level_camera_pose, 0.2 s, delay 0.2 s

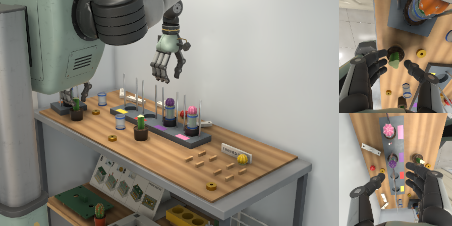R 4 521 1701, -2 100 -3, -73 -3 -68, 47, tips 0 -33 145, 23 31 147, 0 32 147, -23 31 147. L -341 648 1811, -2 100 -3, 73 3 69, 38, tips 0 29 145, 23 -27 146, 0 -27 146, -23 -27 146. Base. Camera 1578, 0 36 93, 100 -1 0
R501630675498600497427497432047t500500500i500500500m500500500r500500500 L415662703498600497573503569038t500500500i500500500m500500500r500500500 B500500500

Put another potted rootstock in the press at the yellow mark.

L415662703498600497573503569020t500490500i500509500m500509500r500509500
